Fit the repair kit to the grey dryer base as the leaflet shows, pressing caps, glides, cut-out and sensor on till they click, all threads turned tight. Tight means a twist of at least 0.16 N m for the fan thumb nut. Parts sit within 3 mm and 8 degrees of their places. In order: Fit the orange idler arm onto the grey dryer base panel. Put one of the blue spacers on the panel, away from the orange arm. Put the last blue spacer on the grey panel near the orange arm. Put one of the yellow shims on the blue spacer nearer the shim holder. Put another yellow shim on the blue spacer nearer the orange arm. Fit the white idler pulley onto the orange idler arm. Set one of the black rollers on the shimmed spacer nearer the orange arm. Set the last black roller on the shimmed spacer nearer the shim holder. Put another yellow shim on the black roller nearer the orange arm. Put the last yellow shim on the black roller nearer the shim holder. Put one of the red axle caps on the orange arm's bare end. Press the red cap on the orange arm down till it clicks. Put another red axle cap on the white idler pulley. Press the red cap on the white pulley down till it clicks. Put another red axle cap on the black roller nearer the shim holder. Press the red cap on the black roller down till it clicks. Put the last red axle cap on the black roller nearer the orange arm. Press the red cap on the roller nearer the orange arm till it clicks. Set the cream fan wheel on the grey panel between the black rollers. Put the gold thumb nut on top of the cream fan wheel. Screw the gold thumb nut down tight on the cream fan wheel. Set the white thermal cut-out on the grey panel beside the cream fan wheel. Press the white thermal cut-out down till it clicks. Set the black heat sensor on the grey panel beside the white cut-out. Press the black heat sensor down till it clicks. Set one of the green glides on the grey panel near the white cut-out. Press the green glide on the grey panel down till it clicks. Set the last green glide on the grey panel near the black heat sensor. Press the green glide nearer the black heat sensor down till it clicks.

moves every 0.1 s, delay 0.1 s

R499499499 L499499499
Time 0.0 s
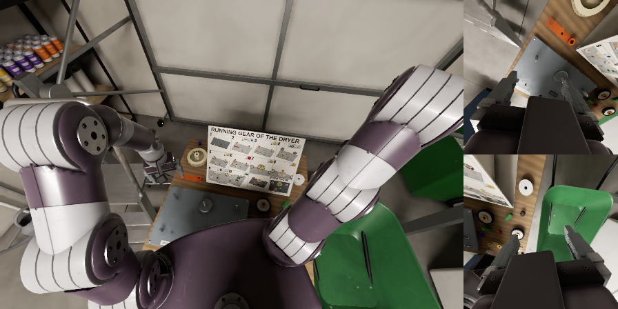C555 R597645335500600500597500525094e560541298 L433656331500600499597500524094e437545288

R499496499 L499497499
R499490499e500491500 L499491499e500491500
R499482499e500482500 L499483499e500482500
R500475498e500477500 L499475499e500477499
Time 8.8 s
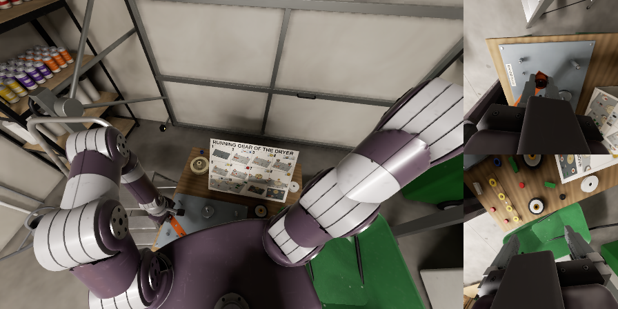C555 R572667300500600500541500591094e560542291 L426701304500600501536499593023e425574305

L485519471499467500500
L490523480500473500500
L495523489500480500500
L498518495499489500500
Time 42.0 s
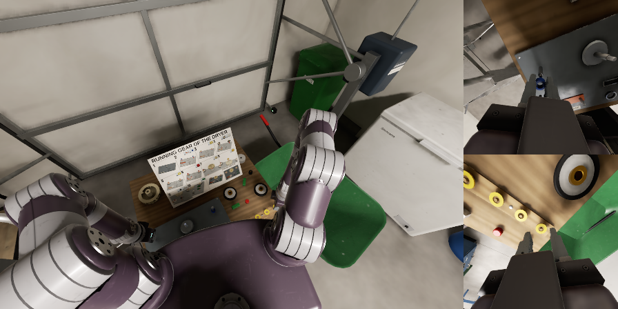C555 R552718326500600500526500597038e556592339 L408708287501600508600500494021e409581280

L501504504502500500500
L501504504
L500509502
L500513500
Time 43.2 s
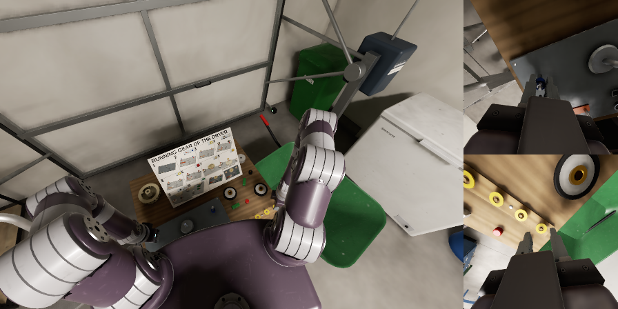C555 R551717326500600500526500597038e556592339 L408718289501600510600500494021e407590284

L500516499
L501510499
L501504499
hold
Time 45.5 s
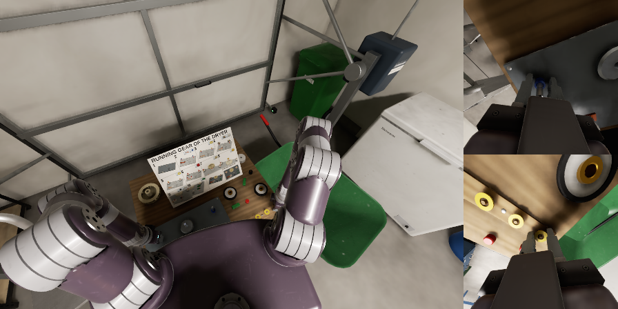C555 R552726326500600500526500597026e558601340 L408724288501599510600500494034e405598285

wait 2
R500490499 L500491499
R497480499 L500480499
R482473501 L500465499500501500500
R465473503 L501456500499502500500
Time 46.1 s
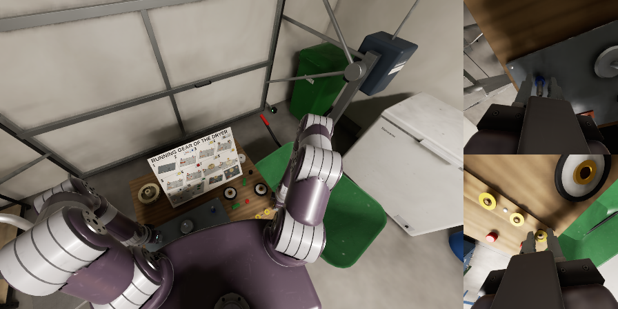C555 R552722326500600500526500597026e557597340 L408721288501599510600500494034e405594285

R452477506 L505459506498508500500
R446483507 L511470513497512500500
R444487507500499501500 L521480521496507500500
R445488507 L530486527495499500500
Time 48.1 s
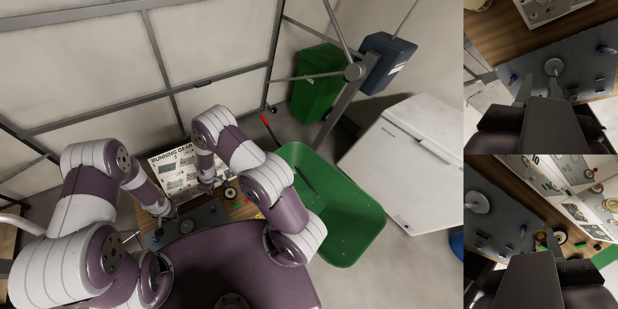C555 R469699338500600500524500597026e485576322 L430698303500600500600500494034e432571295

B498497505
L501499499 B491490518
B482480537
B475471552
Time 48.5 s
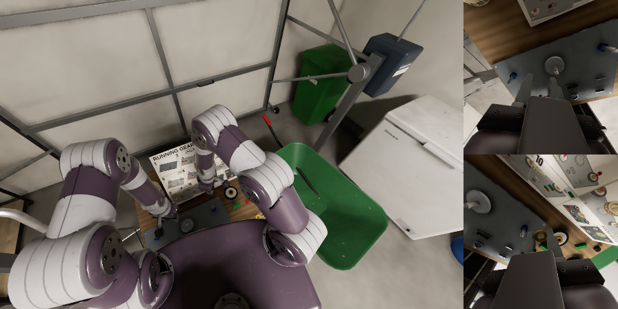C555 R470699337500600500524500597026e487576321 L431698302501600499600499494034e433571295

B472466560
B472467559
R501500501 B476472550
B484481534
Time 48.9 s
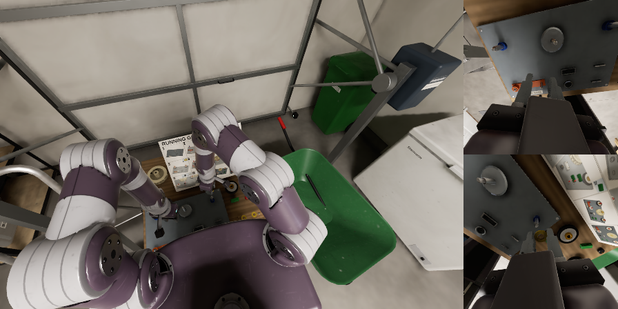C555 R469698339500600501524500597026e484575324 L430697304500600500600500494034e430571298

B494492515
hold
hold
hold
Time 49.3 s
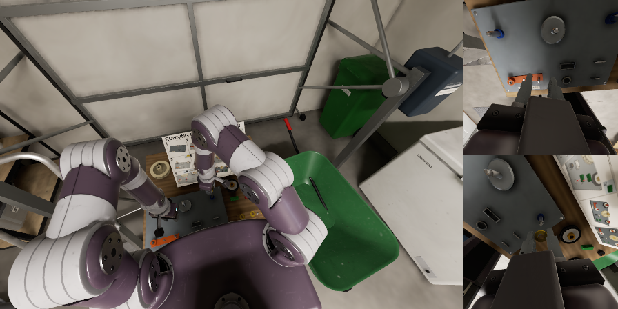C555 R469699338500600500524500597026e485576322 L430698303500600500600500494034e432571295

hold
hold
hold
hold
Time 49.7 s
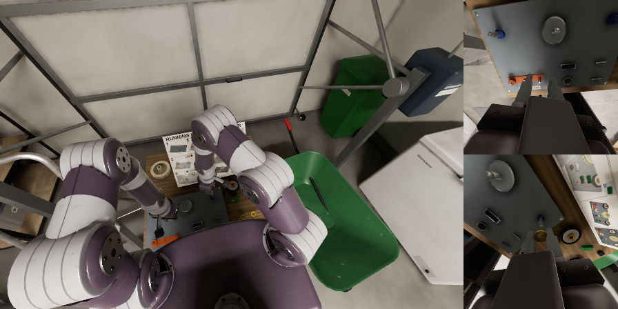C555 R469699338500600500524500597026e485575322 L430698303500600500600500494034e432571295

hold
hold
R501500499
R501507499
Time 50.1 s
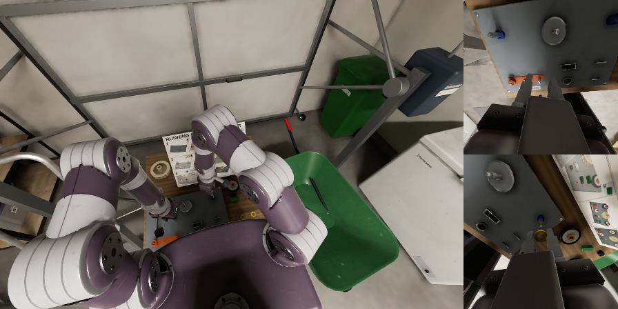C555 R469699338500600500524500597026e486576321 L430698303500600500600500494034e432571295

R501514499
R501519499
R501519500
R501515500
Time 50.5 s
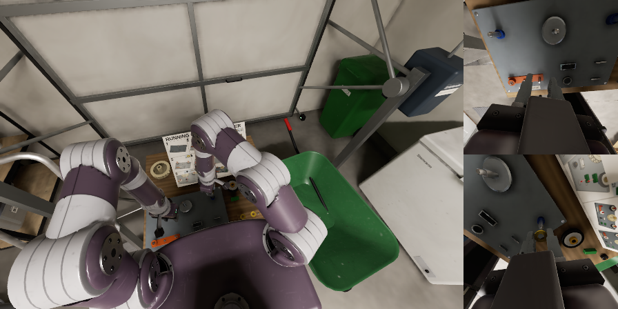C555 R469705338500600500524500597026e484580323 L430698303500600500600500494034e432571295

R501508499
R501503498
R501501499
hold
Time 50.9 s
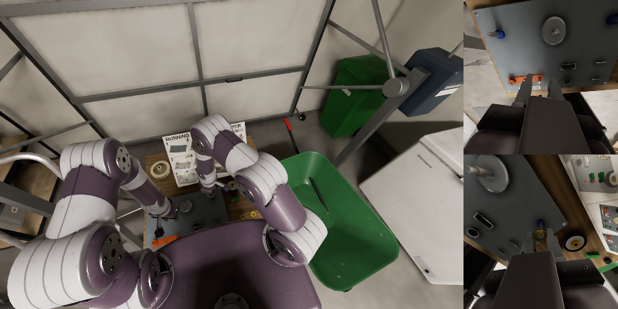C555 R469709338500600500524500597026e483584324 L430698303500600500600500494034e432571295

hold
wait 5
R502499499
hold
hold
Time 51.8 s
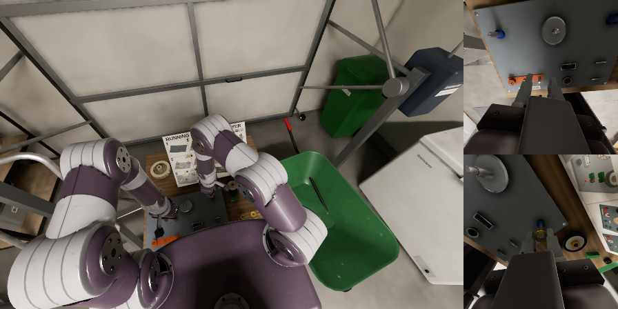C555 R470709338500600500524500597026e483584324 L430698303500600500600500494034e432571295

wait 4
R500503499
R500507499
R501513499
R501515499
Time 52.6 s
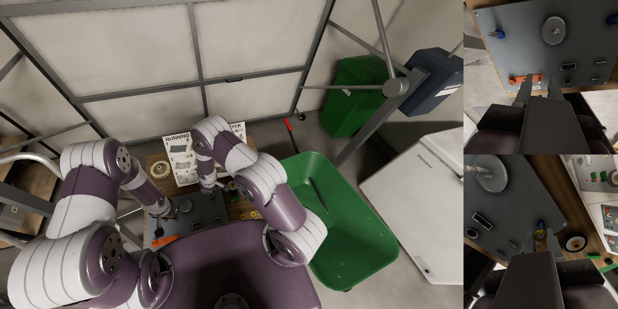C555 R469710338500600500524500597026e483586325 L430698303500600500600500494034e432571295

R501510499
hold
hold
R501511499
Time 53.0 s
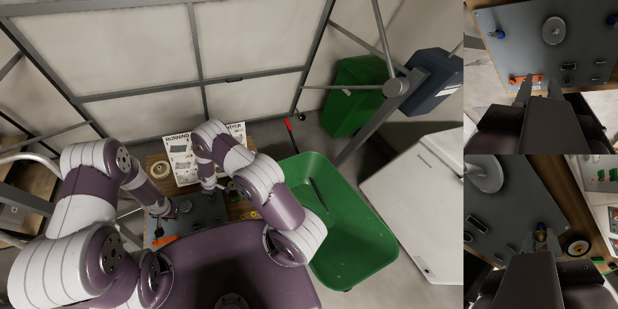C555 R470715338500600500524500597026e482590325 L430698303500600500600500494034e432571295

R501522500
R501521500
R500512499
R500505499
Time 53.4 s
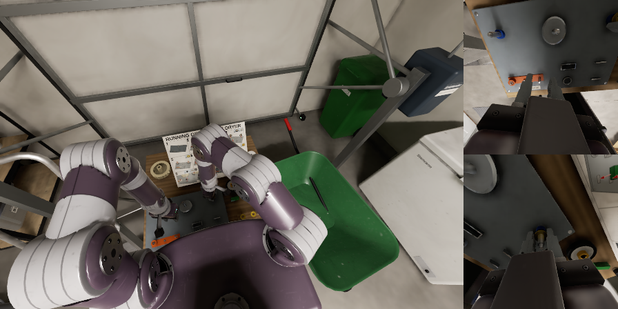C555 R470721338500600500524500597026e481596327 L430698303500600500600500494034e432571295

hold
hold
hold
R501500499500500500513
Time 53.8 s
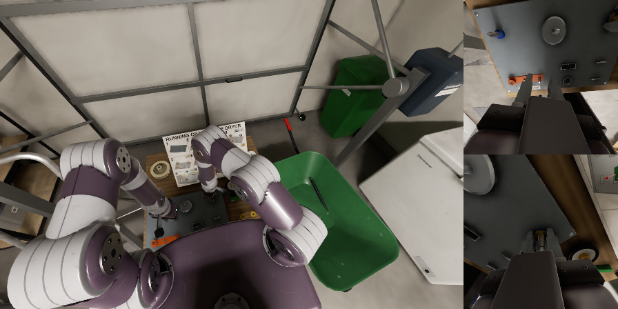C555 R469723338500600500524500597026e481597327 L430698303500600500600500494034e432571295

hold
hold
hold
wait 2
R501489500
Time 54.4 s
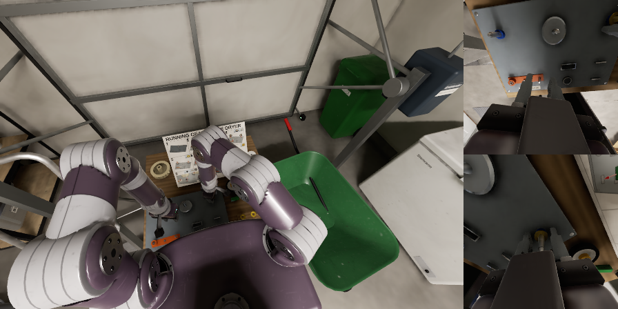C555 R469723338500600500524500597039e481597327 L430698303500600500600500494034e432571295

R502478499 L502500500
R505463498500502500500 L509500501502501500500
R511456496500504500500e506477495 L519502502503501501500e514502507
R528464491500508500500 L534505504503503500500
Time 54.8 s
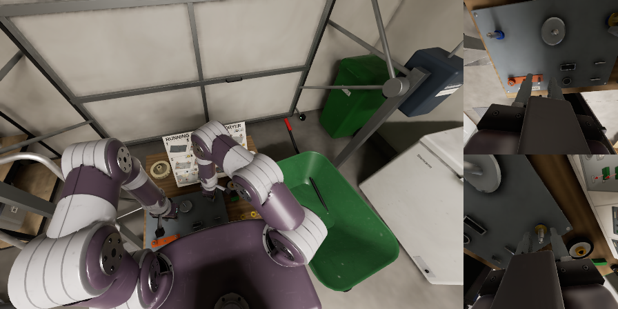C555 R470715338500600500525500597039e482589325 L432698304500600501600500494034e433571295

R547480486500512500500 L546508505503505500500
R557493484499514500500 L553510506502507499500
R558498483499513499500 L555510506501510499503
R557499483499510499500 L554510506500513498500
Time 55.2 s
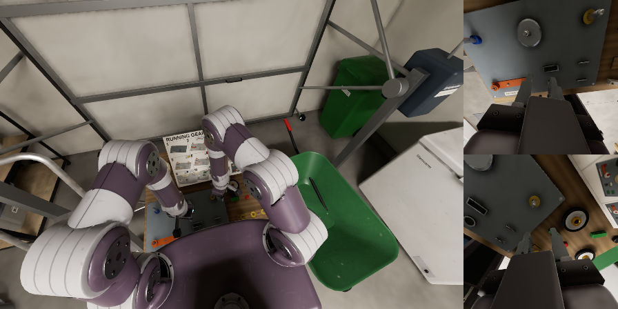C555 R486706334500600500539500592039e492579327 L448702306500600504599501488034e447575298

R557498482500507499500 L553510505499516498500
R556497482 L550509505500518499500
R556496482500500499500 L548509504500518500500
R557495481 L550508504501517499500
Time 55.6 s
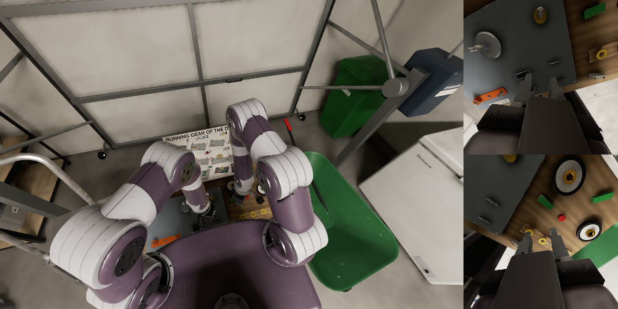C555 R509705327500600500548500588039e507578333 L469706308502600503594499467037e464580298

R555495482 L551507504501515499500
R551494483500504499500 L549505504500511499500
R546494484500508499500 L546503504500507499500
R534495488500508499500 L535502502500504499500
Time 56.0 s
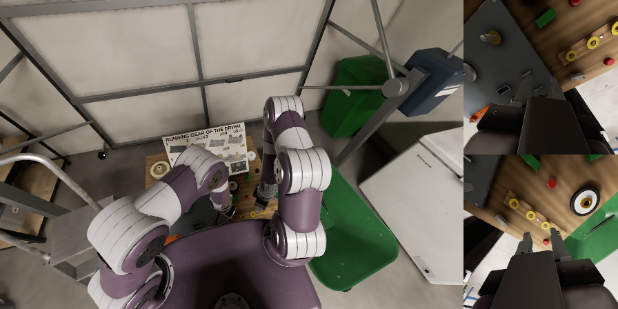C555 R531703320499600499549501587039e531578336 L489709310502600503586500448037e479583298

R516497493 L517501499500502499500
Le520496519
R498499499 L499499499
Le520494523
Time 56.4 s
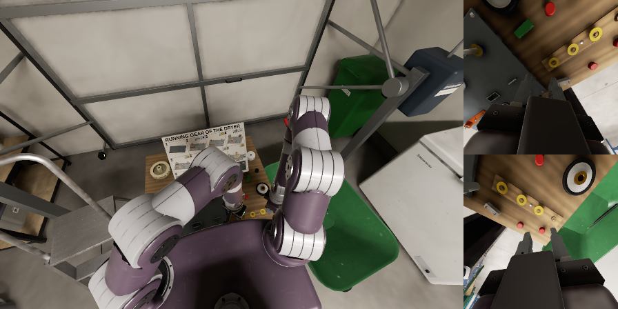C555 R540702317500600499555501583039e542577335 L497710311502600503584500445037e484585298

Le522494525
R502500499500501500500 L501499499500500500503
R512498495500506500500 L513502501499500501500
R526495489501513500500 L531507503
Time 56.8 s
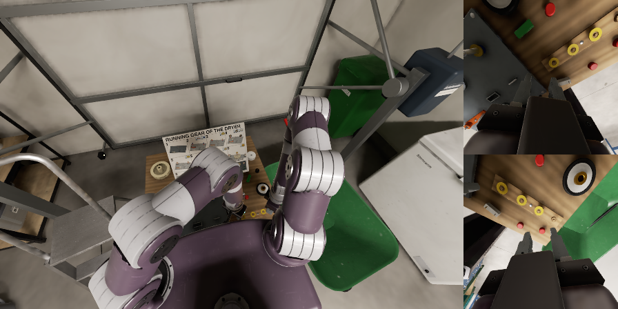C555 R540702317500600499555501583039e543577335 L498710311503600502584499445040e485585298

R534494485501518500500 L535512502498500502500
R534495483500519500500 L524515500
R530496483500519500500 L510514499499500501500
R527496483500519499500 L501509499
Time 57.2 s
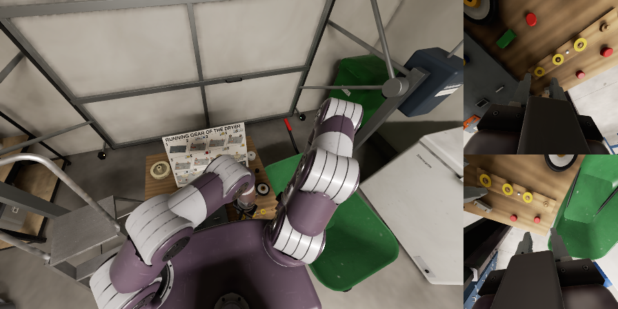C555 R552700312499600500572500569039e561576328 L509715312500600500584500445040e491592297

R526495481500520499500 L498505499
R527495478499520499500
R523497480499516499500 L499501499
R518498485500511500500
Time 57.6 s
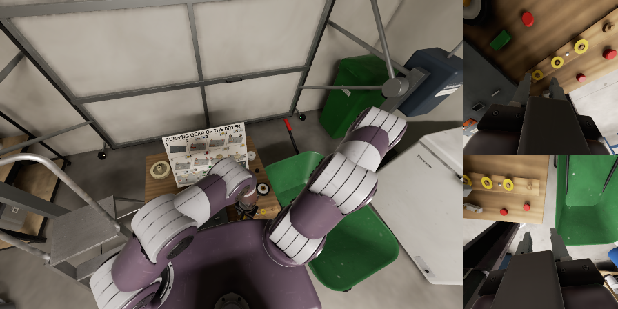C555 R564699304499600500589500546039e577574315 L510718312500600500584500445040e493594297

R510498491500506500500
hold
hold
hold
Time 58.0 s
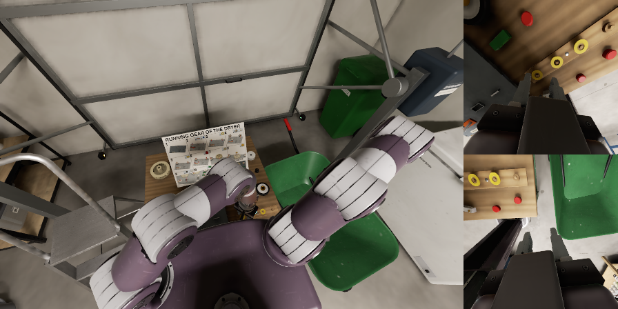C555 R569698300499600500593501537039e581573309 L510718312500600500584500445040e492595297

hold
hold
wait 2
R498499500
L498499499
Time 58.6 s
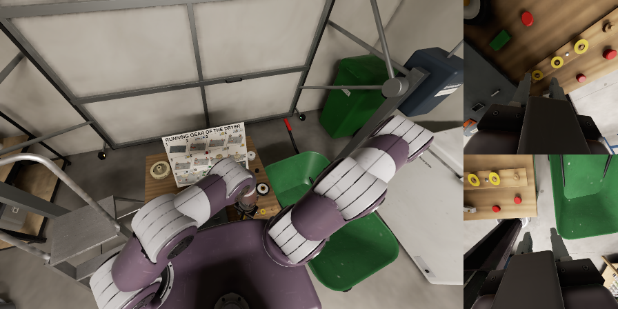C555 R569698300499600500593500537039e581573309 L510718312500600500584500445040e492595297

Re505503506
hold
R499500499
hold
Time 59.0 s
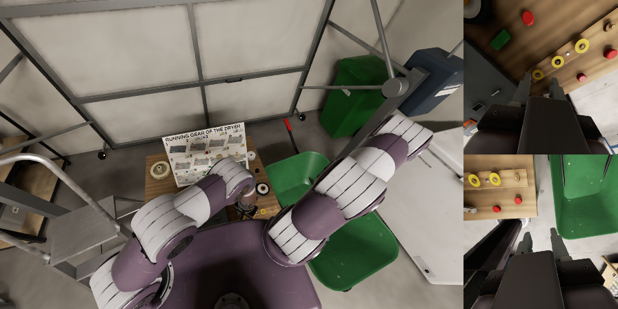C555 R569698300500600500593500537039e582573310 L509718312500600500584500445040e492594297

L498502499
L495505499
L494507499
L494508499
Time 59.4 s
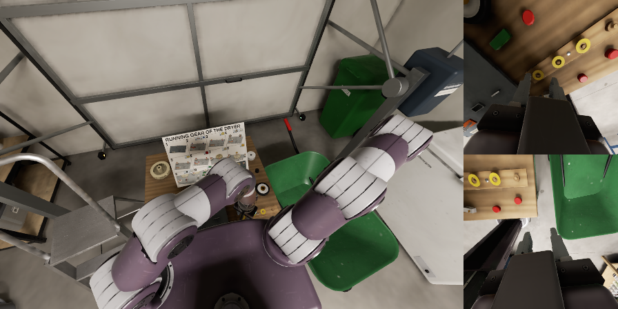C555 R569699300500600500593500537039e582573310 L509719312500600500584500445040e492595298

L496513499
L497519499
L498516499
L499507499
